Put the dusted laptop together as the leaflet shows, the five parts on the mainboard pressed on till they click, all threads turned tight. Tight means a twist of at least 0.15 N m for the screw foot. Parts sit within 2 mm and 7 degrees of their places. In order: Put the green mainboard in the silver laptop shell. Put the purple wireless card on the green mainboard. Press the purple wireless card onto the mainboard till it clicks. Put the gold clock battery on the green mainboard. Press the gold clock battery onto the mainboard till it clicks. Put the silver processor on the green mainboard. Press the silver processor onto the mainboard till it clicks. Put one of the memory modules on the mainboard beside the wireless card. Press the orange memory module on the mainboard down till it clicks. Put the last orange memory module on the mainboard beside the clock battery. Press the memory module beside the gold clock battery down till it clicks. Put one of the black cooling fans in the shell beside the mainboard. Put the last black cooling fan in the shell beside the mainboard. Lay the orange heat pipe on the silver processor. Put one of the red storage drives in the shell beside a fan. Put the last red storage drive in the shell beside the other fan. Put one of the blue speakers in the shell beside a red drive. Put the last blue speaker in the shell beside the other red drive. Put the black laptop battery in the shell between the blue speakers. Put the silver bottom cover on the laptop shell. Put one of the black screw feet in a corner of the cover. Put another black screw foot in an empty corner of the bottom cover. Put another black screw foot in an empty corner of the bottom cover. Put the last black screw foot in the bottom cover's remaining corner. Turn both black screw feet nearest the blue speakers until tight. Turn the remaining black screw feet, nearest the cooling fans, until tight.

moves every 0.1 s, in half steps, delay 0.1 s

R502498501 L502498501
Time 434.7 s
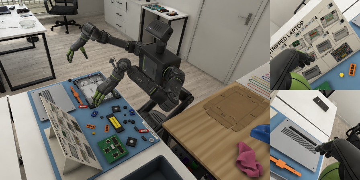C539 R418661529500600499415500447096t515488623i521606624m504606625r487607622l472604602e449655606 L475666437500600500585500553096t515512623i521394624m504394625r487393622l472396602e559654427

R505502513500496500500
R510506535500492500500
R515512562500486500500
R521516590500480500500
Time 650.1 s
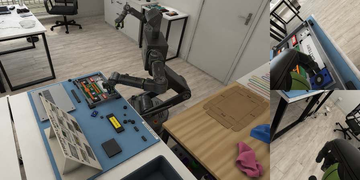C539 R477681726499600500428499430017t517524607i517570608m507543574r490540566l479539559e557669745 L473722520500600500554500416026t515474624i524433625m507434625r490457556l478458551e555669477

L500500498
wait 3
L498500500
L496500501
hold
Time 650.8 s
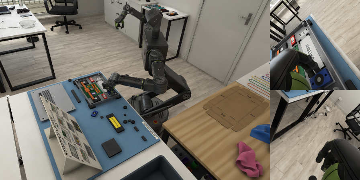C539 R476681726499600500428499430017t517524607i517570608m507543574r490540566l479539559e557669745 L473723520500600500553500415026t515474624i524433625m507434625r490457556l478458551e555669477

hold
hold
L502504500
L504510499
L502514500
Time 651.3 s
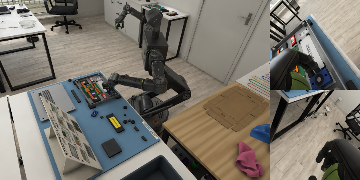C539 R476681726499600500428499430017t517524607i517570608m507543574r490540566l479539559e557669745 L473723520500600500553500415026t515474624i524433625m507434625r490457556l478458551e555669477

L500514500
hold
hold
hold
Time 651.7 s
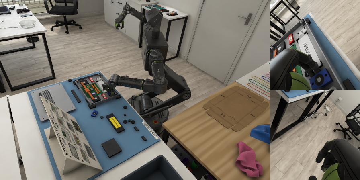C539 R477681726499600500428499430017t517524607i517570608m507543574r490540566l479539559e557669745 L473726520500600500553500415026t515474624i524433625m507434625r490457556l478458551e555669477

Lt501494498i499503499m500503499
Lt500499500i500501500m500501500
Lt500502500i500498500m500498500
Lt500503500i500496500m500496500
hold
Lt500502500
hold
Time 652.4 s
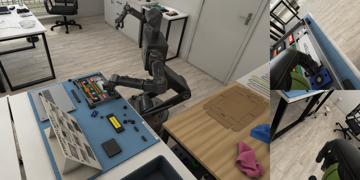C539 R477681726499600500428499430017t517524607i517570608m507543574r490540566l479539559e557669745 L473726520500600500553500415032t515478624i524430625m507430625r490457556l478458551e555669477

Li500498500m500499500
L498488499
L498466499i501498500
L493442489500496500500i500499500m500499500r500501502l500501501
L487430472500488500500t500499500r500502506l501502505
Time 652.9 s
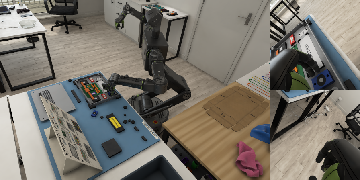C539 R476681726499600500428500430017t517524607i517570608m507543574r490540566l479539559e557669745 L473722520500600500553500415034t515478624i524428625m507429625r490457556l478458551e555669477

L476440440500478500500i499500500r500501505l500501504
L462468406500466500500r500501503l501501506
L452488384500458500500r500500502
L449498376500454500500r500500502l501501504
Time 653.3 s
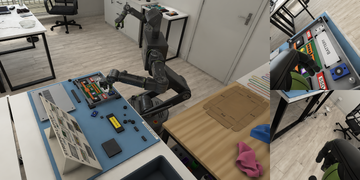C539 R477681726499600500428499430017t517524607i517570608m507543574r490540566l479539559e557669745 L468711508500600500566500425034t515478624i524428625m507429625r490459561l478460555e556668477

L448502375500454500500r500500502l500500502
L448502375500454500500r500500502e464494502
L453516388498458500500r500500502l500500501
L460544409498466500500r500500502
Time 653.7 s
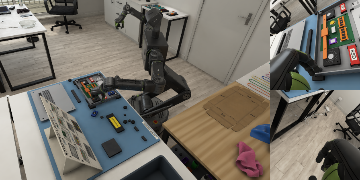C539 R476681726499600500428499430017t517524607i517570608m507543574r490540566l479539559e557668745 L455711478500600502590501455034t515477624i523428625m507429625r490459564l478461559e548667478

L473560438498478499500
L487556470498490500500r500501501
L496540493498496500500
L500518500
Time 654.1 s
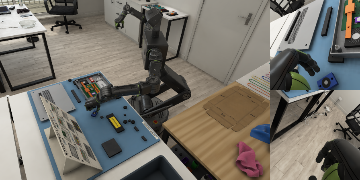C539 R476682726499600500428500430017t517524607i517570608m507543574r490540566l479539559e558668745 L451721467500600501595500468034t515477624i523428625m507429625r490459566l478461560e544669478

hold
hold
L499510502498500500500t500502500i500499500m500499500
L499520502
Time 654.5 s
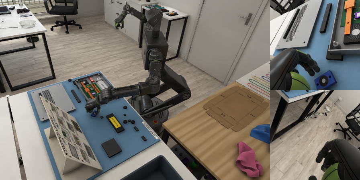C539 R476681726499600500428500430017t517524607i517570608m507543574r490540566l479539559e558668745 L451723467500600501595500469034t515477624i523428625m507429625r490460566l478461560e544670478

L499524502
L500520500
L500512500
hold
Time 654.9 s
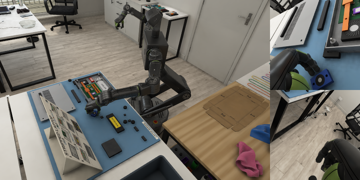C539 R476681726499600500428500430017t517524607i517570608m507543574r490540566l479539559e558668745 L451728467500600500595500469037t515479624i523427625m507428625r490460566l478461560e544670478

hold
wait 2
Lt500495500i500504500m500505500
hold
Lt500495500i500504500m500505500
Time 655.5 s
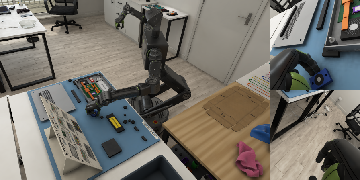C539 R476681726499600500428500430017t517524607i517570608m507543574r490540566l479539559e557668745 L451728467500600500595500469032t515477624i523430625m507431625r490460566l478461560e544670478

Lt500495500i500504500m500505500
Lt500495500i500504500m500505500
Lt500499500i500504500m500501500
Lt500497499i500499500m500501499
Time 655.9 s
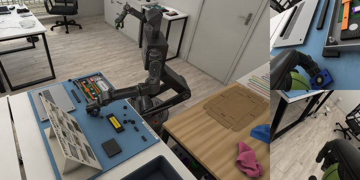C539 R476681726499600500428500430017t517524607i517570608m507543574r490540566l479539559e557668745 L451728467500600500595500469028t515476625i524433625m507434626r490460566l478461560e544670478

Lt501492498i500501499m499503498r500500499l501500499
Lt501488497i500503499m499506498r500500497l501500497
Lt501486497i499505499m499507498
L498494500i499505499r500500497l501500497
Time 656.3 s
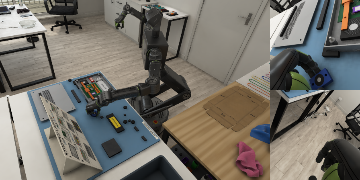C539 R476681726499600500428500430017t517524607i517570608m507543574r490540566l479539559e558668745 L451728467500600500595500469026t515475624i524433625m506434625r490460564l479461558e544670478

L498486500m500506498r500500497l501500497
L498470500
L500454500r500500497l500500498
L499438504498502500500r500499497l500500498
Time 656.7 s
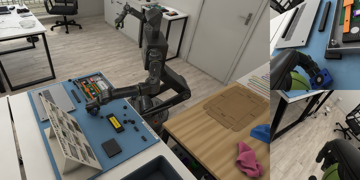C539 R476681726499600500428500430017t517524607i517570608m507543574r490540566l479539559e558668745 L450724467500600500595500469026t515474624i523433625m506434625r490460561l479461555e544670478

L499430513
L495436540500508500500r500499498l500499498
L490456582502516500500
L486478616502522500500
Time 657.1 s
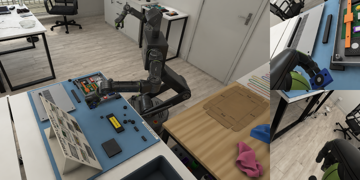C539 R476681726499600500428500430017t517524607i517570608m507543574r490540566l479539559e557668745 L450711473499600499593500464026t515474624i523433625m506434625r490459558l479460552e545668478

L485492631500526500500r500499499l500499499
L487498637500526500500
L487500639500526500500e468496503
L487500637502526500500t500488498i500506499r499499499l500499499e456496506
